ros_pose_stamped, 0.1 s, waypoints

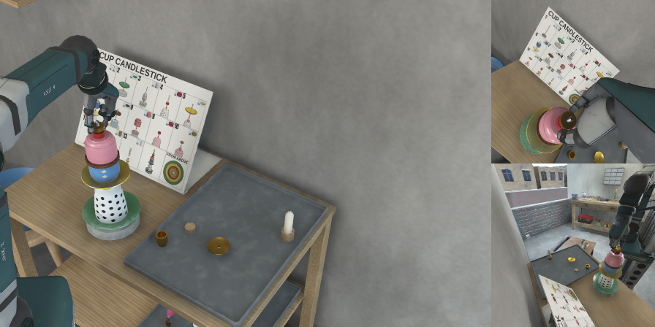R 199 469 319, -23 -13 -96, 52 82 -24, 21, tips 14 22 124, 15 72 125, 7 43 66. Base. Camera 422 -650 1121, 8 76 -64, 100 -9 3
pose: {position: {x: 0.1986, y: 0.4687, z: 0.3189}, orientation: {x: -0.285, y: -0.949, z: 0.097, w: 0.090}}
gripper: {position: 0.0209}
thumb: {thumb_x: 0.0144, thumb_y: 0.0215, thumb_z: 0.1239}
index: {index_x: 0.0151, index_y: 0.0718, index_z: 0.1253}
middle: {middle_x: 0.0068, middle_y: 0.0430, middle_z: 0.0661}
base: {forward: 0.0000, left: 0.0000, turn_left: 0.000}

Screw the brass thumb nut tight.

pose: {position: {x: 0.1957, y: 0.4686, z: 0.3191}, orientation: {x: 0.030, y: -0.989, z: 0.118, w: -0.087}}
gripper: {position: 0.0211}
thumb: {thumb_x: 0.0149, thumb_y: 0.0227, thumb_z: 0.1239}
index: {index_x: 0.0151, index_y: 0.0702, index_z: 0.1253}
middle: {middle_x: 0.0058, middle_y: 0.0435, middle_z: 0.0738}
base: {forward: 0.0001, left: 0.0000, turn_left: -0.001}
